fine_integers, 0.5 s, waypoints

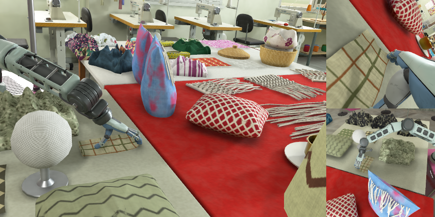R 1111 90 11, 14 -5 -99, 29 96 -1, 81, tips 13 -31 89, 18 110 89, 3 110 91, -10 111 87, -26 105 71. Camera 1865 -458 542, -66 65 -38, 67 73 9
111120,9011,1092,4324,29672,-437,8060,1280,-3083,8892,1761,10996,8925,337,11048,9093,-1030,11073,8738,-2575,10464,7054

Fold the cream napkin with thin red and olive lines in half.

111295,9467,-161,4325,29670,-435,8060,1287,-3072,8900,1766,10983,8936,339,11035,9104,-1020,11092,8758,-2596,10537,6943
